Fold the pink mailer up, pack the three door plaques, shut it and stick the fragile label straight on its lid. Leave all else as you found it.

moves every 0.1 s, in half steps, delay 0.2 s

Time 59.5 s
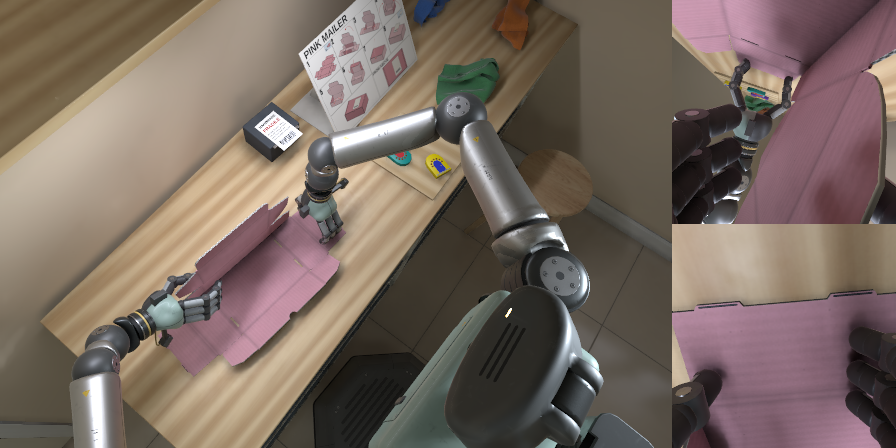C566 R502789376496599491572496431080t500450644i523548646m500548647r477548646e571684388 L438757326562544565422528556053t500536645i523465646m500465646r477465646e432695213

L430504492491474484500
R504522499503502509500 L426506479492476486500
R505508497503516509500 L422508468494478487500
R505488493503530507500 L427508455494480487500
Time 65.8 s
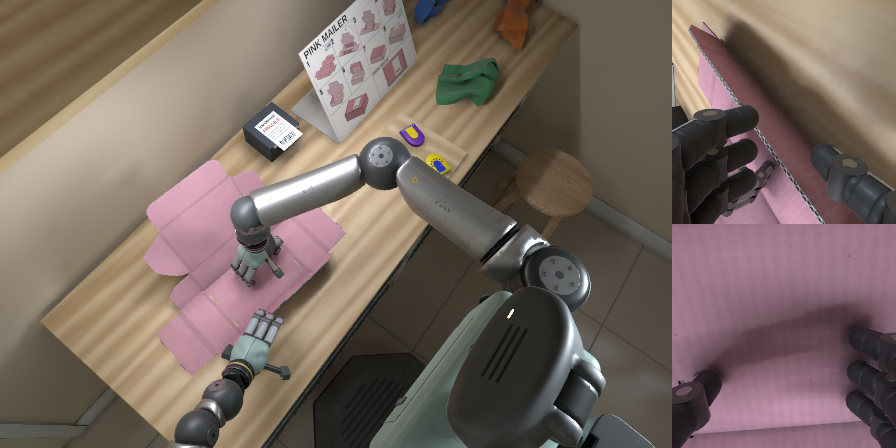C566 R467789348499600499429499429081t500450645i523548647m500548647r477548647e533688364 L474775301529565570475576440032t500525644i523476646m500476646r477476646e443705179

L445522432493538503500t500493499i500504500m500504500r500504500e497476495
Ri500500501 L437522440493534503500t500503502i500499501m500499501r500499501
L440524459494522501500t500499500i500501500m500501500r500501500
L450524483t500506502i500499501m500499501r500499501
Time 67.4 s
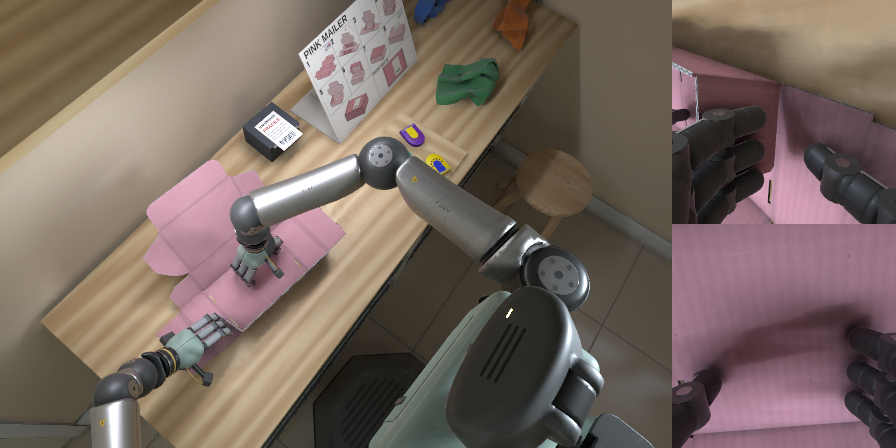C566 R467789348499600499429499429081t500450645i523548647m500548647r477548647e533688364 L444784304549570551452571449025t500522645i523480647m500480647r477480647e436705201

Rr500501500 L504500499i500497501
L465500478i500496501
Rm500499500 L445500464
L442502462
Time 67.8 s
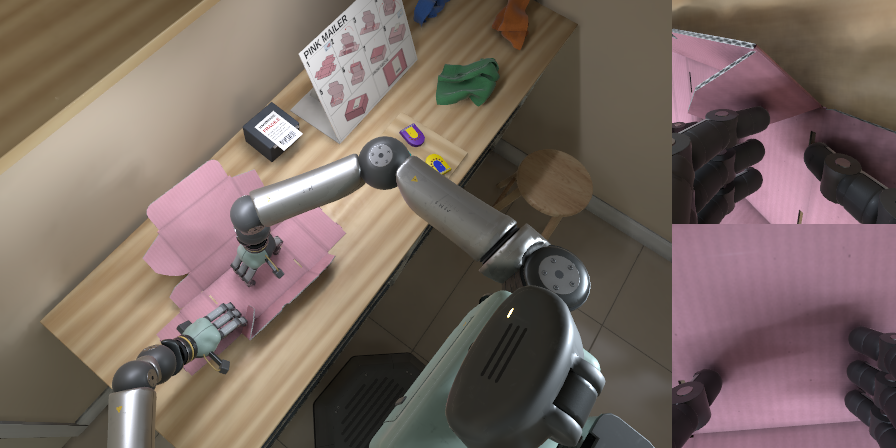C566 R467789348499600499429499429081t500450645i523549647m500548647r477548647e533688364 L450784309549571551451571449024t500522645i523481646m500480647r477479647e436706203

L431500478500492500500i500500499
Ri500498501 L416500496500484500500i500501500
L410500505498482500500
L411500509498482500500
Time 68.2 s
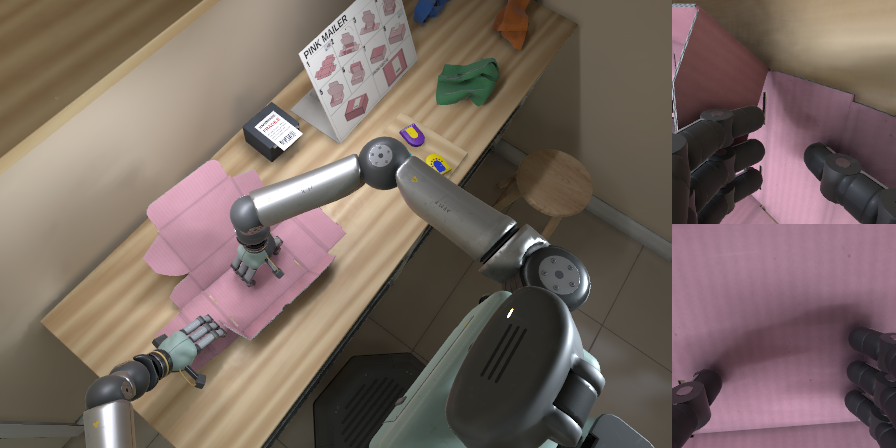C566 R467789348499600499429499429081t500450645i523548647m500548647r477548647e533688364 L437785302547570553453571448024t500522645i523479647m500480647r477479647e436704200

L415500520500482500500
Rt500505501i500498500 L418500530500480502500
L421500547500480502500
L433500557500482502500
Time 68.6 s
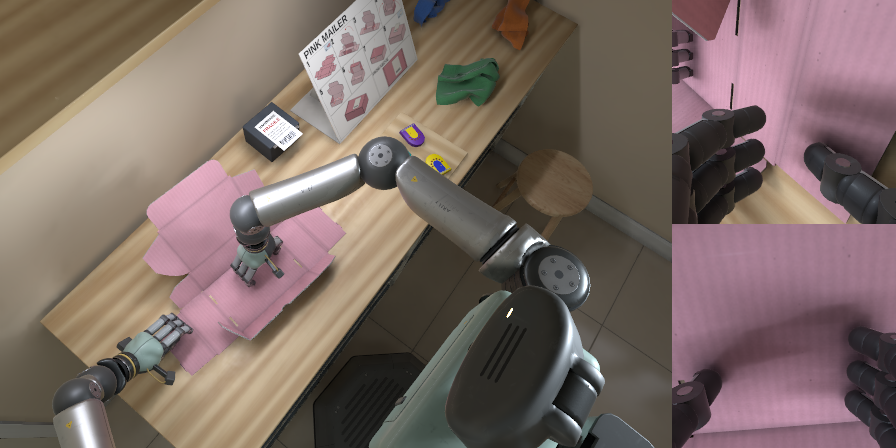C566 R467789348499600499429499429081t500450645i523548647m500548647r477548647e533688364 L417785303540570559461571442024t500522645i523480647m500480647r477479647e435704207

L442500565500480502500
Rr500502500 L453500571500480500500
Rm500499500 L495500574
L533500569e505504531
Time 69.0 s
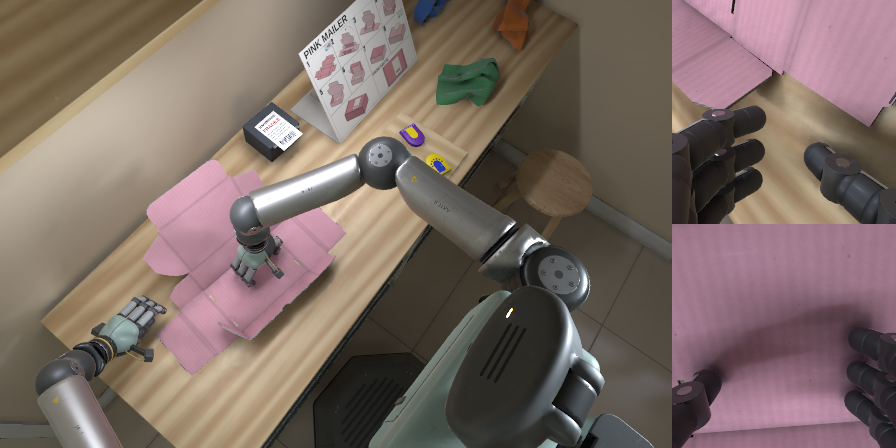C566 R467789347499600499429499429081t500450645i523548646m500548647r477548647e533688364 L401784315531570564470571437024t500522645i523480647m500480647r477479647e435705223

L533500542
L514498515500500502500
Ri500497501
Rr500502500
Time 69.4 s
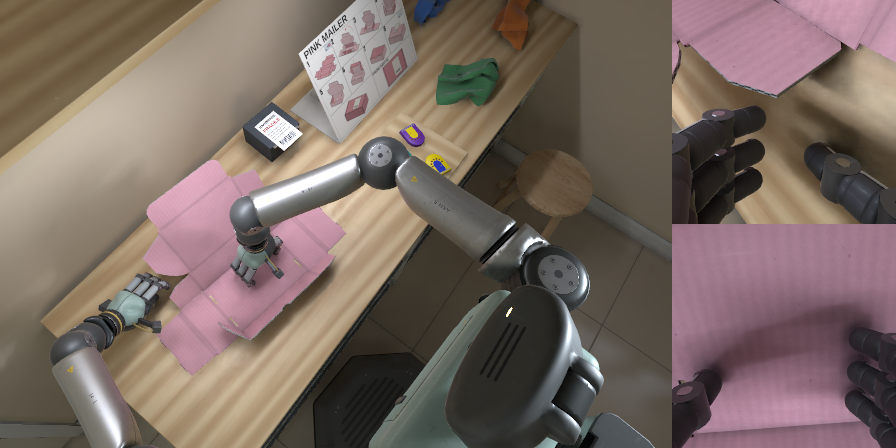C566 R467789348499600500429499429081t500450645i523548646m500548646r477548647e533688364 L404785328528570565473571435024t500522645i523480647m500480647r477479647e436705231

L505500497
L523500482500508500500
L543500463500516500500
L552500456500518500500
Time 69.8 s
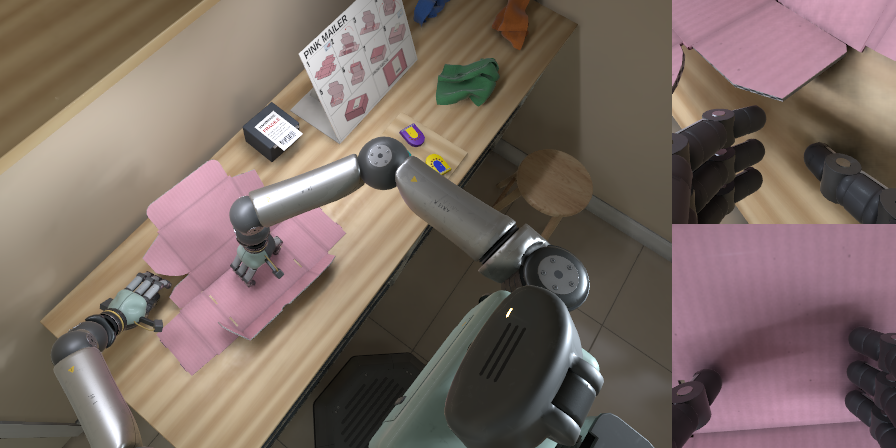C566 R467789348500600500429499429081t500450645i523548646m500548646r477548646e533688364 L404784328528571565472571435024t500522645i523480647m500480647r477479647e436705230

Rr500502500 L555502455498520500500
L555502463498526500500
L558502471500530500500
L564500483500526500500
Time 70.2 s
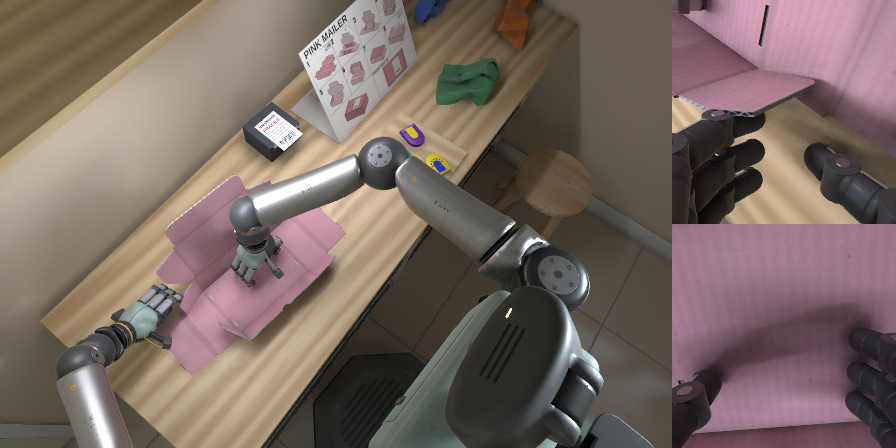C566 R467789347500600499429499429081t500450645i523548646m500548646r477548646e533688364 L414784319536571561464571439024t500522645i523479647m500480647r477479647e434705220

L566500493500520500500
L564500517500514500500
Rm500499501 L552500539
L539500553498504498500i500499500
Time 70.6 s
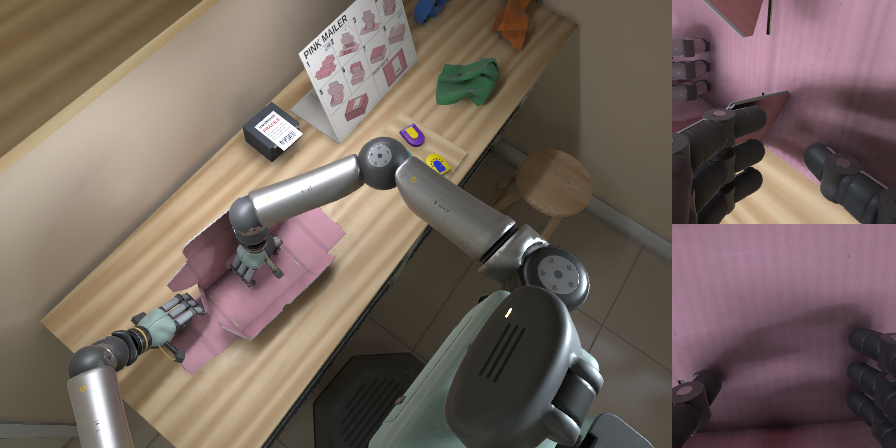C566 R467789347500600499429499429081t500450645i523548646m500548646r477549646e533688364 L427785315546571553453571447024t500522645i523480647m500480647r477479647e434704216

Rt500506500r500499500 L522500546
Ri500497501 L499498508500500500500
L480500464
L465500441
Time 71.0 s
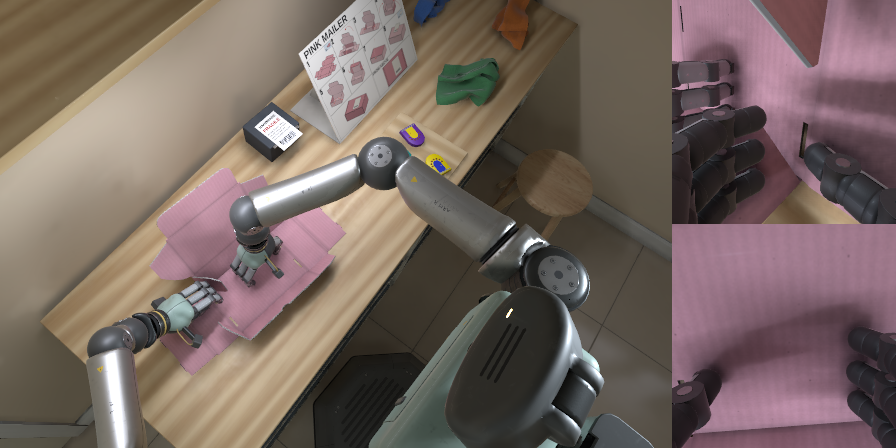C566 R467789348500600499429499429081t500450645i523548647m500548647r477549646e533688364 L436785323549571551452571448024t500522645i523480647m500480647r477481646e435706223

L463500445e497484471
Rm500498500 L475500467
Rt500506501
hold
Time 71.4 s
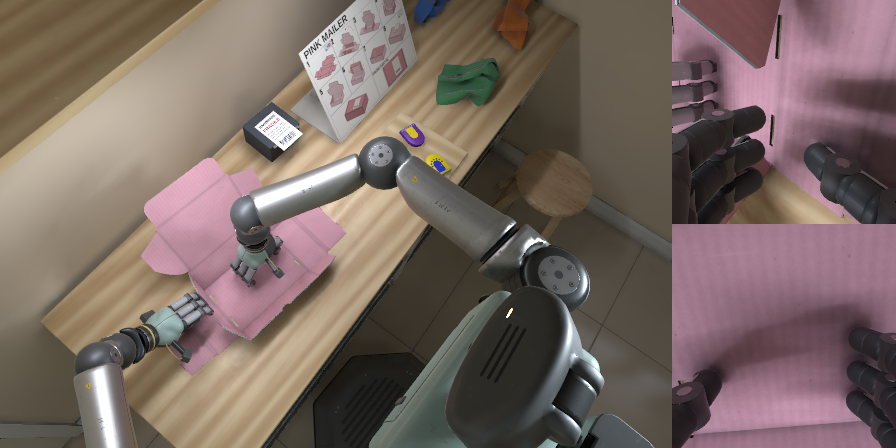C566 R467789348499600499429499429081t500450645i523548647m500548647r477549646e533688364 L430784313548571552452571448024t500522645i523479647m500480647r477480647e434704216

hold
hold
R513486504495498505500m500497500r500498500 L512460480488500512500t500502500i500498500m500498500r500498500
R525452510492498509500t500507500i500495500m500495500r500494500 L523420463476500522500t500506500i500495500m500494500r500494500
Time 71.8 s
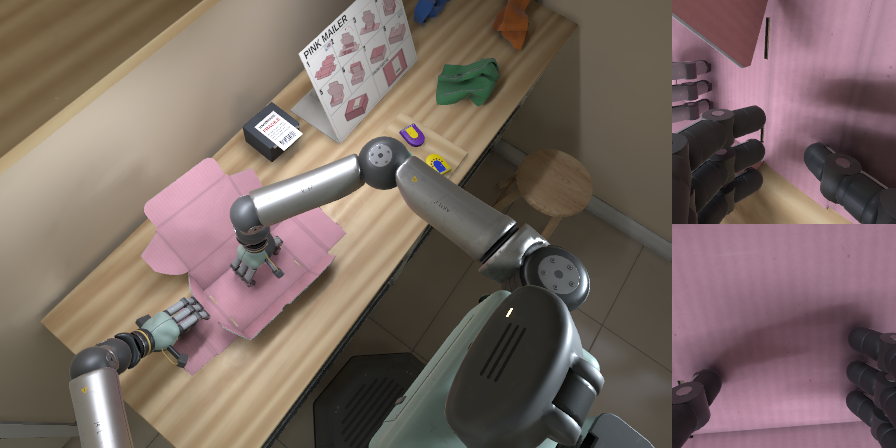C566 R467789348499600499429499429081t500450645i523548647m500548647r477549646e533688364 L429785312548571551452571448024t500522645i523479647m500480647r477480647e434703216

R546438526490498512500t500508500i500493500m500492500r500491500 L533396475473500528500t500509500i500491500m500491500r500491500
R569450538490498512500t500508499i500491499m500490500r500489500 L544402502471500527500t500511500i500489500m500489500r500490500
R579468550490498510500t500508500i500489500m500489500r500489500 L557430532471500527500t500511500i500489500m500489500r500489500
R578480554490498508500t500509500i500489500m500489500r500489500e596486555 L569462557471502527500t500512500i500489500m500488500r500489500e498452605
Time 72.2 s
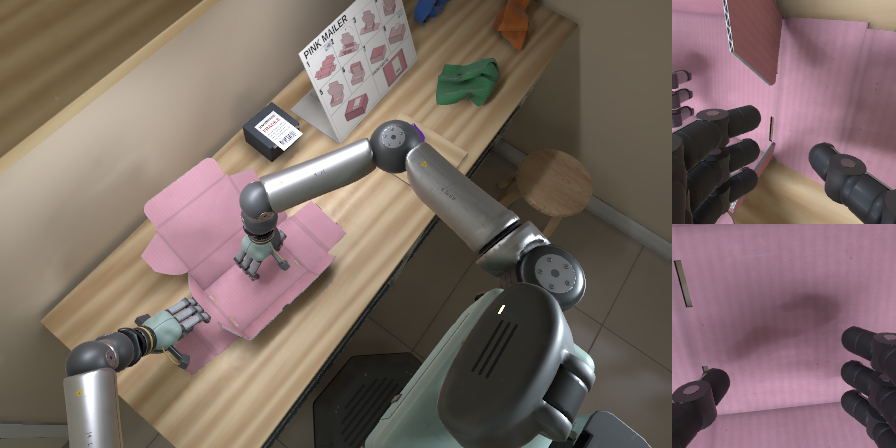C566 R471782350495600494430492429069t500456645i523543647m500543647r477543646e542684373 L431772308539582542444557440034t500527645i523475647m500475647r477475647e432694209

R574484553490498508500t500510500i500488500m500489500r500489500 L575488570471502525500t500512500i500489500m500488500r500488500e509442634
R576482552490500508500t500511500i500488500m500488500r500488500 L578502574471500525500t500513500i500488500m500488500r500488500e528430653
R580482552490500508500t500512500i500495500m500495500r500490500 L575522570473500526500t500510500i500490500m500491500r500491500e547438660
R580488544490500508500t500505500i500495500m500495500r500495500 L563544556476500522500e557464642
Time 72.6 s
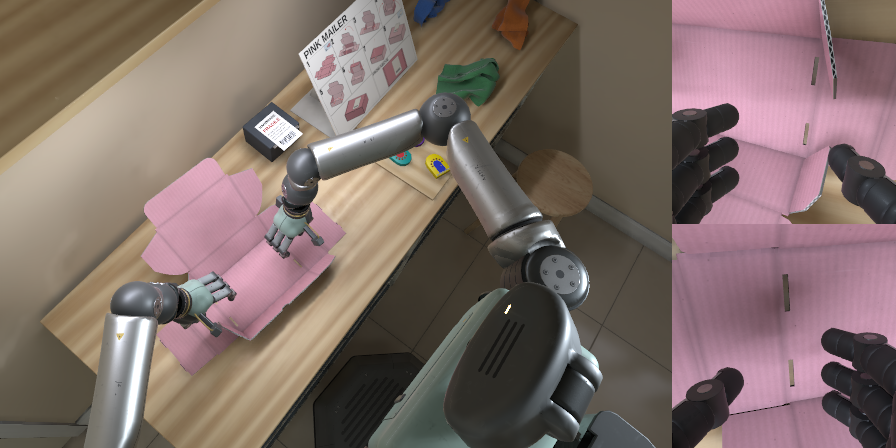C566 R488776361487598487432482429047t500466645i523530647m500530647r477530647e565681385 L445762318521595522434530431061t500540645i523462647m500461647r477461647e433682228

R575500515485500514500t500505500i500496500m500496500r500497500 L542570540483500515500e550494608
R572520480479500519500t500506498i500496499m500496499r500497499 L523594520490500510500
R569526463478500521500t500518494i500491497m500491497r500491497 L511588508495500507500r500499500
R565524463478500523500t500501500i500499500m500499500r500500501 L508568503497500506500
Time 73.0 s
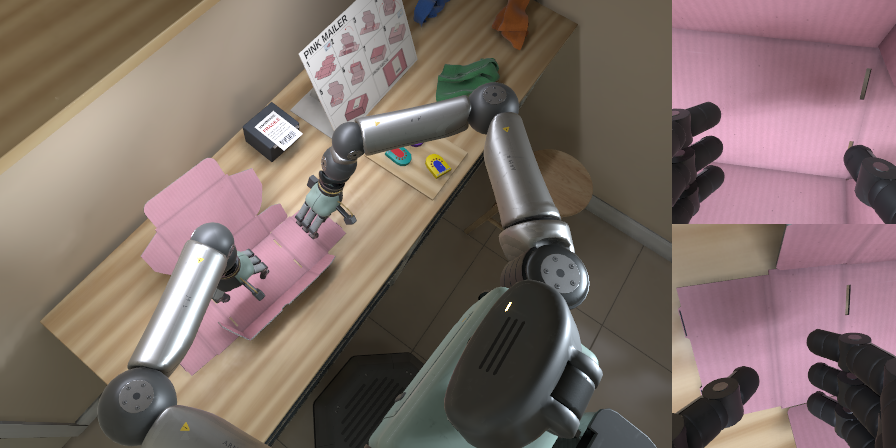C566 R504774369479595479434470431030t500475645i523523647m500522647r477522647e589682391 L458772330505600505432507427078t500549645i523452647m500453647r477453647e443674258

R569526463478500523500t500505499i500497500m500497500r500497500 L504538501
R571526464476498522500t500493502i500503501m500503501r500504501 L502514498
R570524461476498524500t500495502 L500510498
R558522459478500523500m500503501 L501518496500500500500
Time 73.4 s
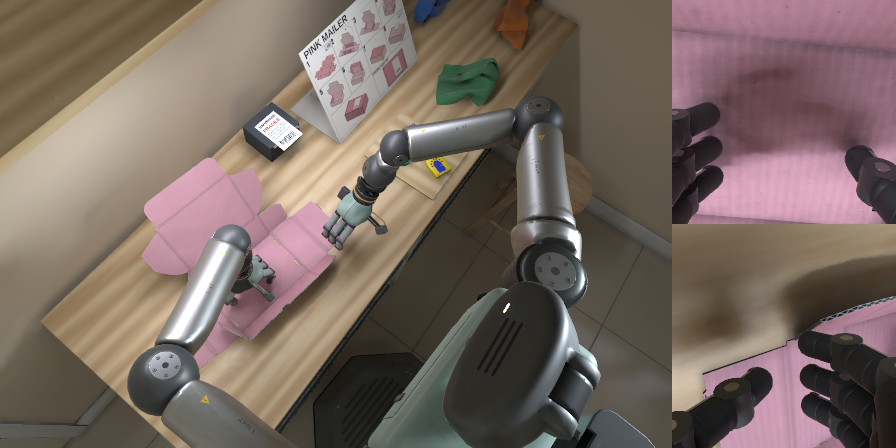C566 R519779361464586463440449438018t500483643i523518646m500518646r477518646e614689389 L460787332501600501431501427079t500549645i523452647m500452647r477452647e447682265

R521514451485500516500 L501524496
R483506444490500508500e487508504 L500526498
R476504463 L499528496m500499500
R486502487 Li500499500m500498500
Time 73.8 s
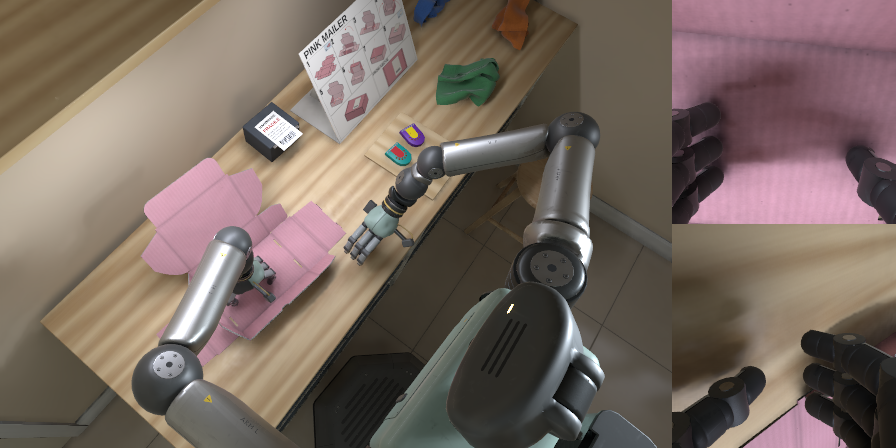C566 R530783352452573451450431447024t500479645i523520646m500520647r477520646e630693384 L460789332501600502431502427079t500550645i523452647m500453647r477453647e447684265

hold
Lt500499501r500499500
Lr500498500
Lm500497500
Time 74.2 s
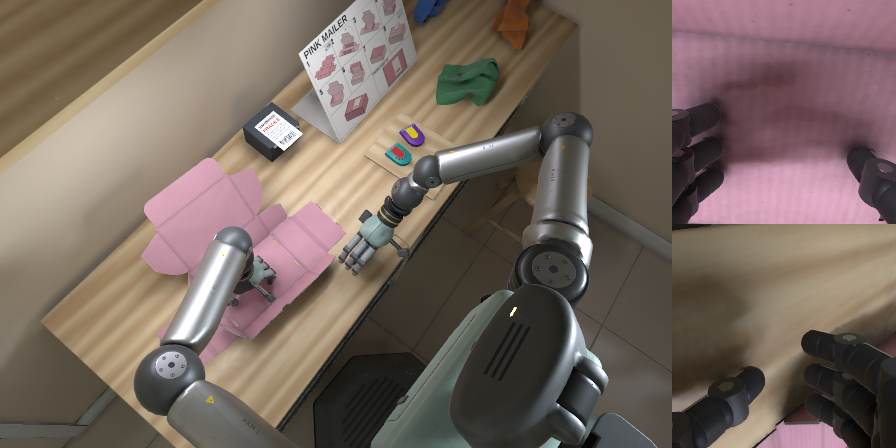C566 R526784347451571449451430449025t500478645i523520646m500520647r477521646e627693385 L460789332501600502431502427079t500550644i523453646m500453646r477453646e448684266

R496500501 Li500498501m500497501r500498501
hold
Lm500497501r500498501
Lr500497501
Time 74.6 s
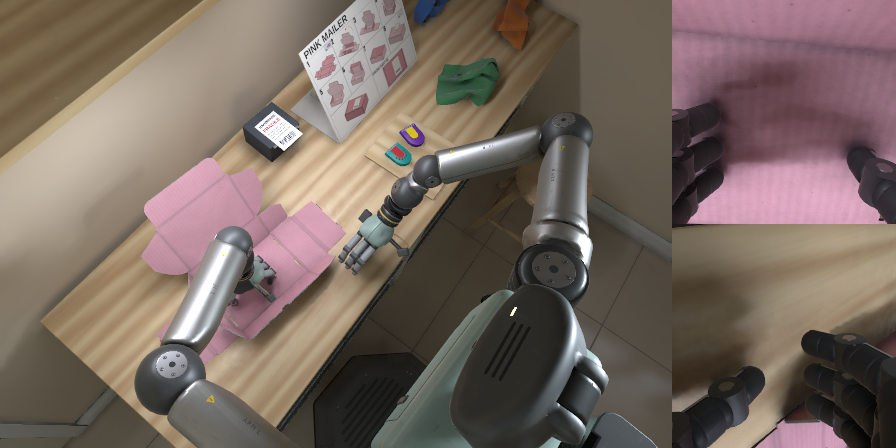C566 R526784347451571449451430449025t500478645i523520646m500520647r477521646e627693385 L460789332501600501431501427079t500550644i523453646m500453646r477453646e448684266

Lt500498502m500496501
hold
R493500495
R484500487498502500500 Lt500499501
R471500491 Lm500496500r500497500
R458500517
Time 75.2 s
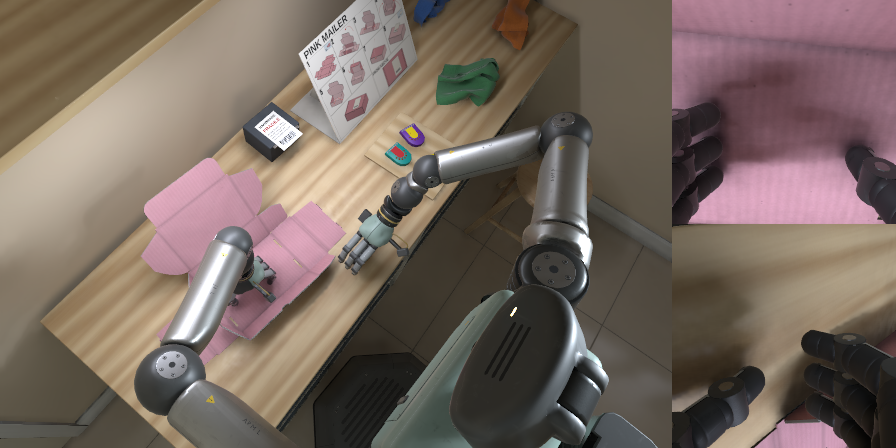C566 R526784347451571449451430449025t500478645i523520646m500520647r477521646e626694385 L460789332500600501431501427079t500549645i523452647m500453647r477452647e448684266

R449500538 Li500498500
R445498545
R442498541 Lt500499500
R439500534r500500501
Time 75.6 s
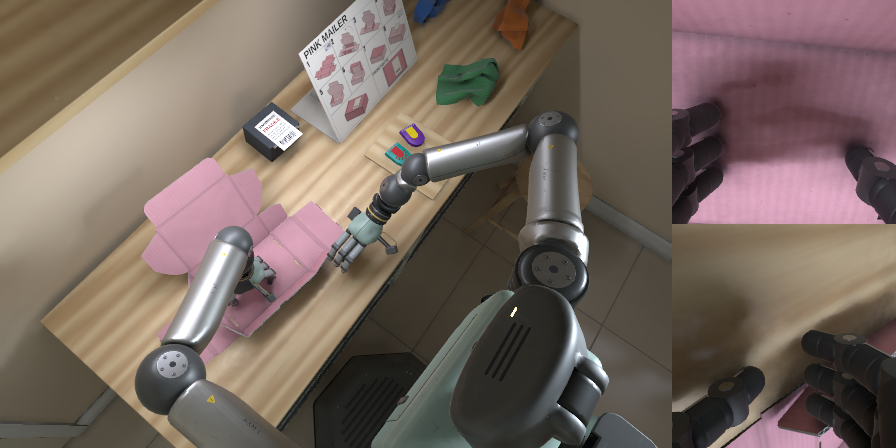C566 R518784350451571449451429450025t500478645i523520646m500521647r477521646e619695387 L460789332500600501431501427079t500549645i523452647m500453647r477452647e448684266

R435500525e439502510 Lm500495500
R431500514e438500508
R436498497
R444500472
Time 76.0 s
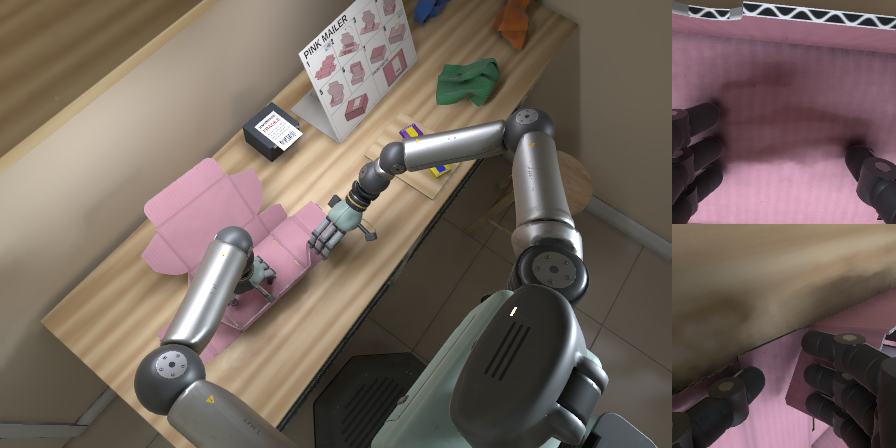C566 R505784357451571449451429450025t500478645i523520646m500520647r477521647e608696390 L460789332501600501431501427079t500549645i523452646m500452646r477452647e448684266

R457500456 Lt500500501
R470500450 Li500499501
R487500469i500502501
R510500514
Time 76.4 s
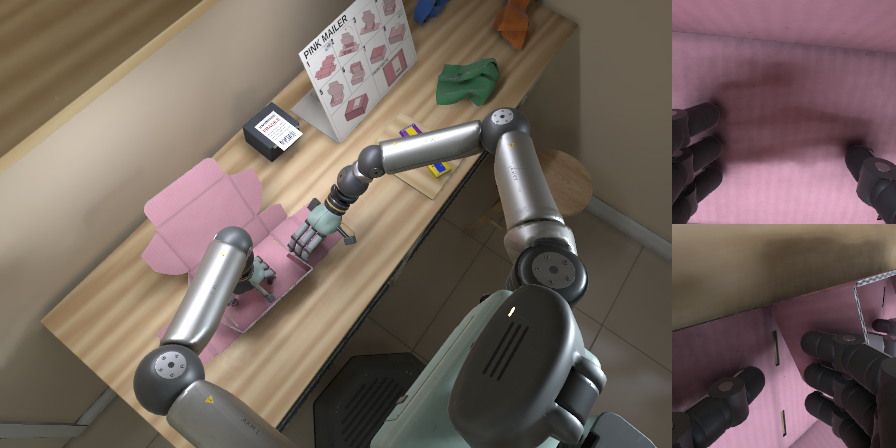C566 R494784353451571449450429449025t500478645i523519646m500520647r477520647e597698390 L460789332501600501431501427079t500549645i523452646m500452646r477452646e448684266

R528500549i500503502
R537500557 Lm500499501
R530500562500504500500i500501500e531486499
R511500577500510500500i500499499e514490500 Lm500501500
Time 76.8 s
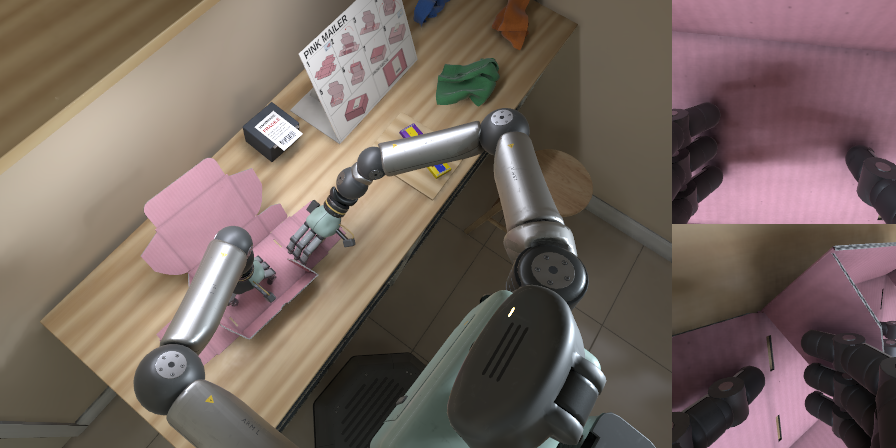C566 R495784354451571449450429449025t500478645i523520647m500520647r477520647e599698390 L460789332501600501431501427083t500550645i523452647m500449647r477452646e448684266

R497502587500516500500e504496501 Lm500501500
R491502590500518500500 L499528496t500499500r500497500
R485500587500518500500 Lm500502500
R473498585500520500500
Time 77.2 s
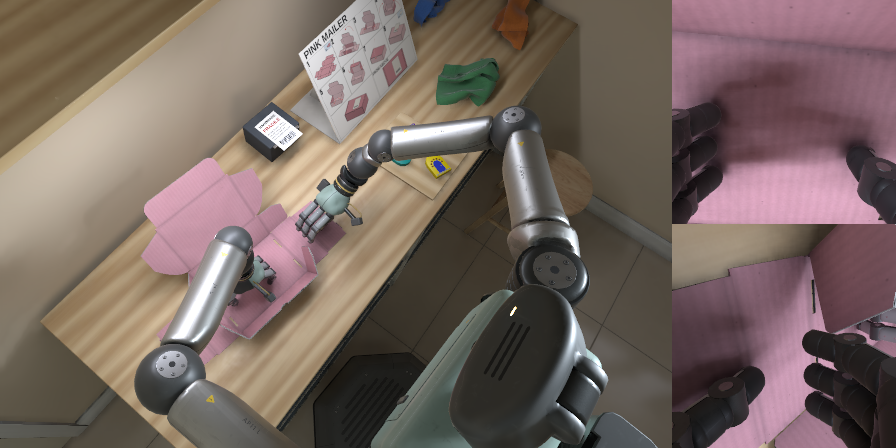C566 R498784371447571453447429453025t500478645i523520646m500520647r477520647e603696390 L460789332501600501431501427083t500550645i523453647m500449647r477452647e448684266

R460500578500520500500 Li500497500m500503500
R447500572500520500500
R437500562500520500500 Lt500498501i500497501m500504501
R430500555502520500500
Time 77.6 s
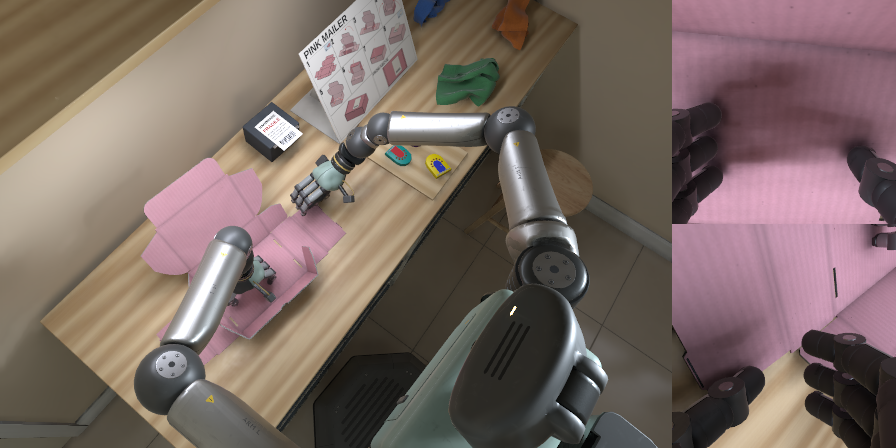C566 R493784389441570460441429461025t500478645i523520646m500520647r477520647e599697390 L460789333501600501431502427083t500550645i523453647m500450647r477452646e448684266

R428500528502516500500e440506494 Li500496501
R428500482 Lm500505500
R442498460 Lt500497501
R470500473
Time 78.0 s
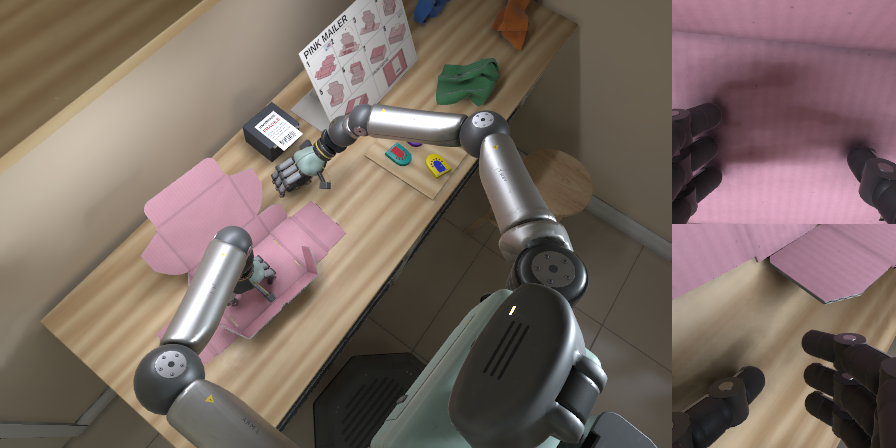C566 R478784401436570469437429470025t500478645i523520646m500520647r477520647e586700389 L460789333501600501431502427083t500551645i523453647m500450647r477452646e448684266

Lm500505500
hold
hold
Li500495501r500498501
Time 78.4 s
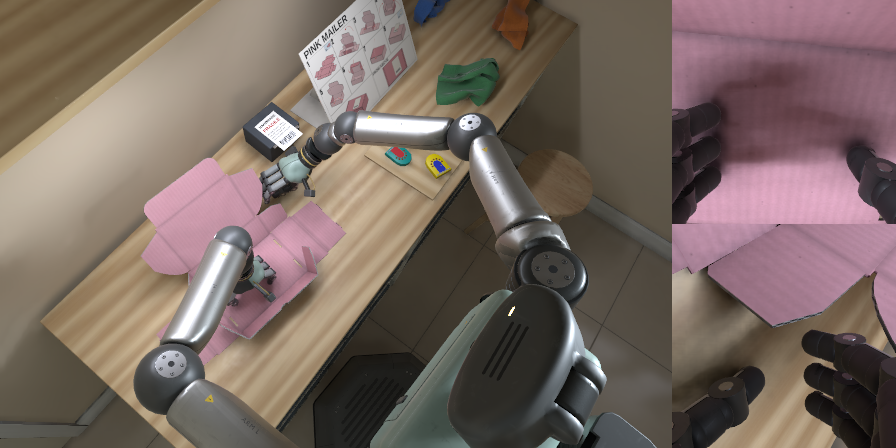C566 R471784395436570470436429470025t500478645i523520646m500520647r477520647e581701388 L460789332501600501431501427081t500550645i523453647m500452646r477451646e448684266

Lr500499501
Lm500502501
R498502500 Lt500497501
Li500495500
Lm500500501
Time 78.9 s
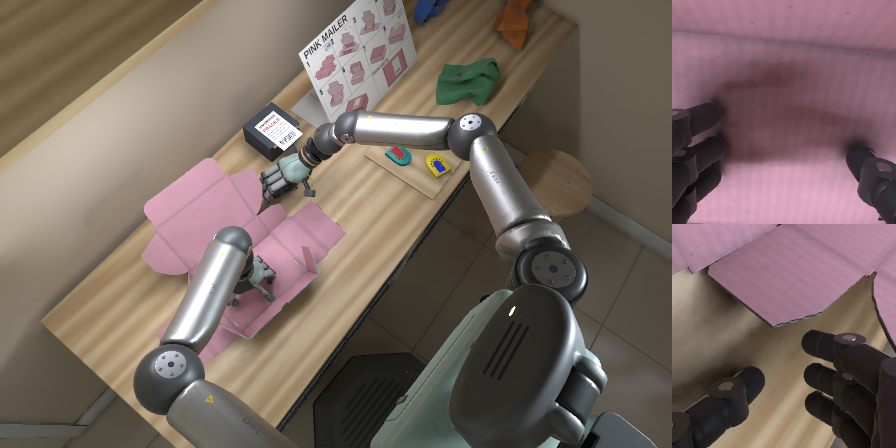C566 R471784395436570470437429470025t500478645i523520646m500521647r477520647e581701388 L460789332501600501431502427078t500550645i523452647m500454647r477451647e448684266

hold
R501500496500498498500 Lm500499500r500500501
R518500481500492498500 Lr500501500
R535500461500484500500 Li500498500m500498500
R545502453500482500500 Li500499500
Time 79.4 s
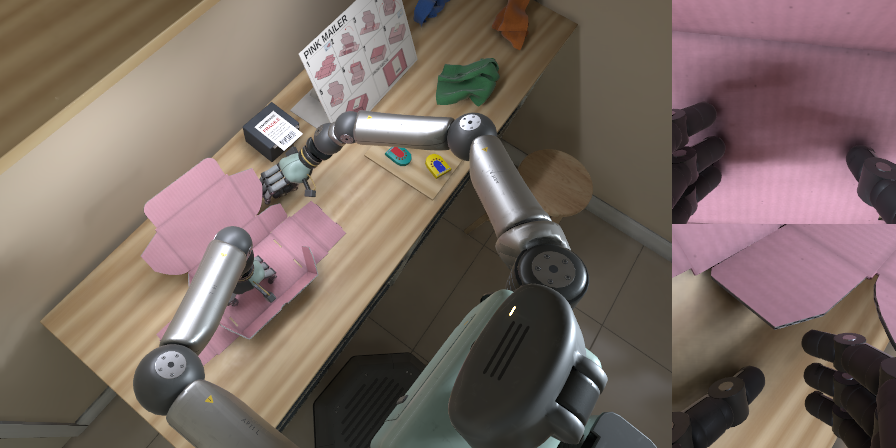C566 R472784395436571469437429469025t500478645i523520646m500521647r477520647e581701388 L460789332501600501431502427078t500550645i523450647m500454647r477451647e448684266

R545502449500480500500 Lm500497500
R540502446500476500500 Li500500501
R530502444500470500500 Lm500496501
R518500440500472498500e489484502 Lt500496501i500501500
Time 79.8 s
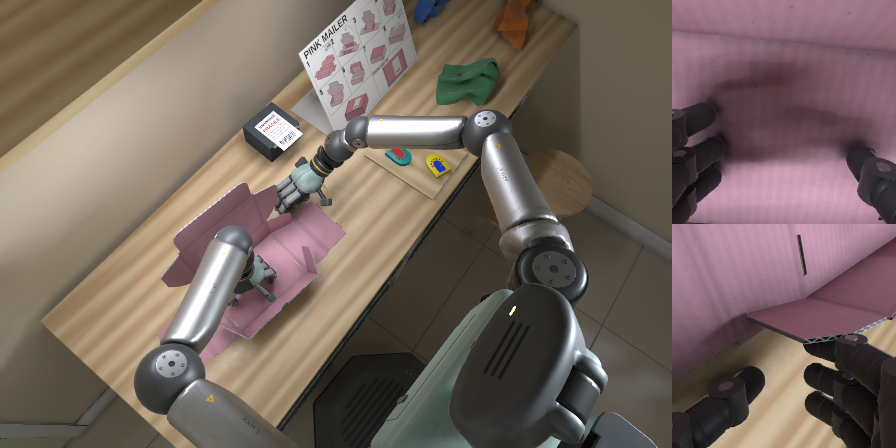C566 R482784384441570460442429460025t500478645i523521646m500520647r477520647e589699390 L460789332500600501431501427078t500550645i523450646m500454646r477451646e448684266

R507500434498478498500 Lm500495501
R485500434498486500500i500500501 Li500502500
R465500445500494500500 Lr500502501
R452500461i500501501 Lm500494501
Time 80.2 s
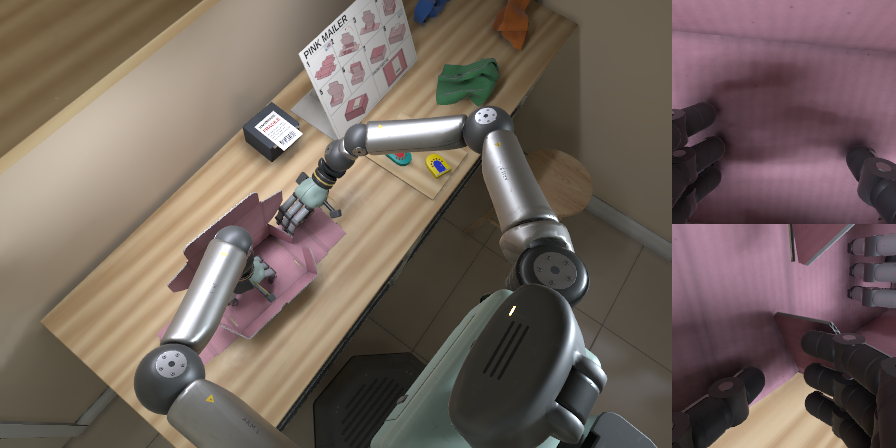C566 R485784371450570450450429451025t500478645i523520646m500520647r477520647e589697390 L460789332501600501431501427078t500550645i523450646m500454646r477451646e448684266

R450500473r500501500 Li500503501
R484502497 Lm500493501
R533500522i500500499r500503500 Li500504500r500502500
R558500538500500500500r500503500 Lm500493500
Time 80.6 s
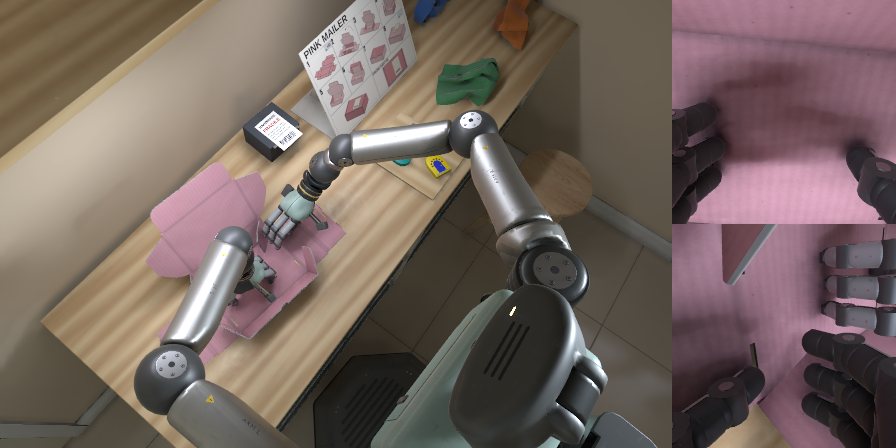C566 R477784363450570449451429450025t500478645i523520647m500520647r477518646e581699389 L460789332501600501431501427078t500550645i523450647m500454647r477451647e448684266

R554500542498500500500r500502500 Li500505500m500492500r500503500
R536500528489506492500r500501500 Lr500503500
R516498515480514484500r500499500 Lm500491500r500503500
R503496509475518481500e492500497
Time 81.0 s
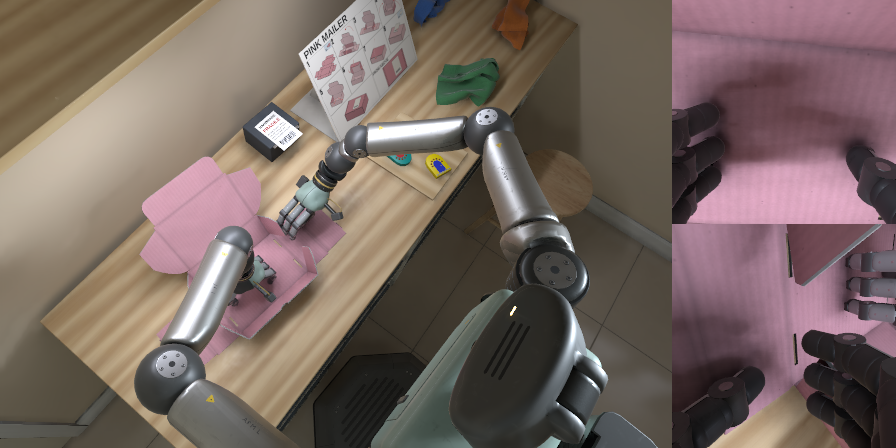C566 R488784371450570449450429451025t500478645i523520646m500520647r477521647e589698390 L460789332500600501431501427078t500550645i523452646m500454646r477451647e448684266

R503496507475520481500 Lt500496500m500491500
R505496509475520481500 Lm500491500
R507496509475518481500 Lr500504500
R505496507475518481500
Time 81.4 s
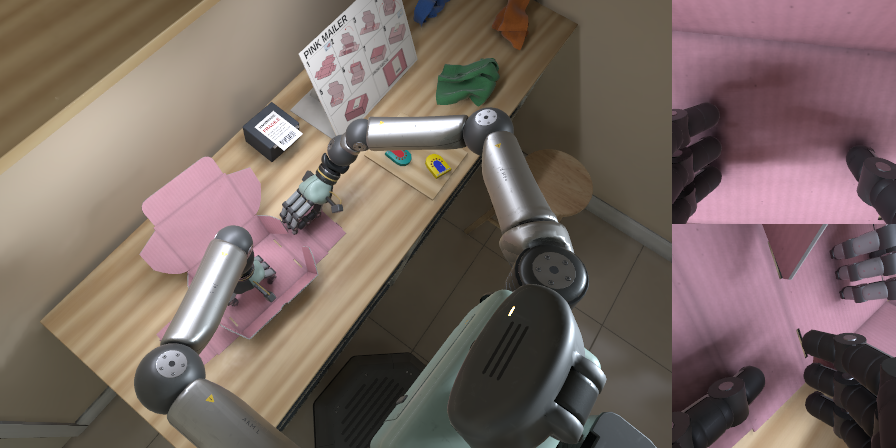C566 R489783373452567443435430472025t500478645i523520646m500520647r477521646e589698390 L460789333501600501432501427080t500550645i523452646m500452646r477451646e448684266

R505496507473520481500 Lt500495501r500504501
R505496507473520481500 Lm500495501
R505496507475518481500 Lm500496501
R505496507475518481500 Li500503501m500498501
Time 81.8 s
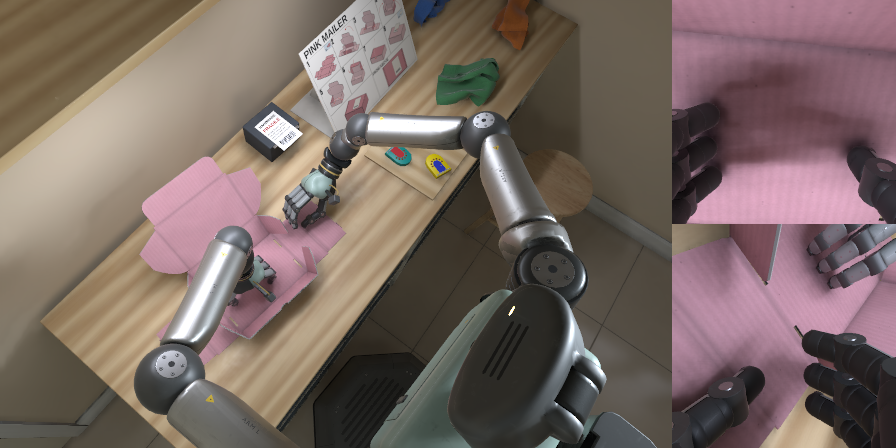C566 R491782375453562437423436496025t500478645i523520646m500520647r477520646e588700389 L460789333501600501432501427084t500550645i523452646m500449646r477452646e448684266

R505496507475520481500
R505498507475520481500 Lt500494501m500499501
R505498507475518481500 Lm500499500
R503498509475518481500 Lm500500501
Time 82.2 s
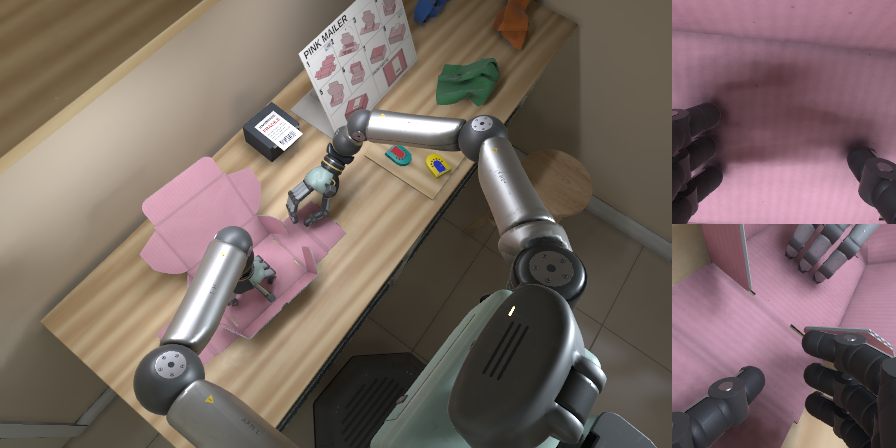C566 R492781377451556433416450519025t500478645i523520646m500520647r477520646e588703389 L460789333501600501432502427084t500551645i523452647m500449647r477452647e448684266

R501500508475520481500 Lm500501500
R499502508475520481500 Lt500493501
R499504508473520481500 Lm500502500
R499504508473518481500
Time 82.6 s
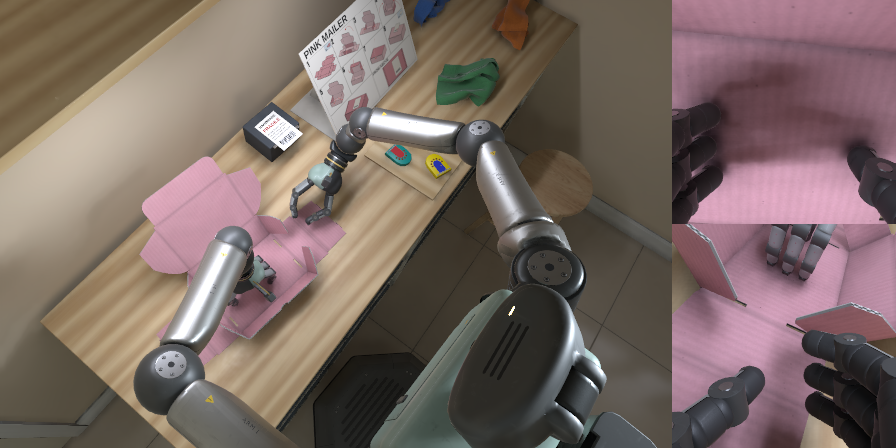C566 R493780379449550430414467539025t500478645i523520646m500520647r477520646e587706388 L460789333501600501432502427084t500551645i523452647m500449647r477452647e448684266

R496504510475518481500 Lm500503500
R497506508475520481500 Lt500492501
R497506508476520484500 Lm500504500
R497504504484512489500 Li500502501m500504500
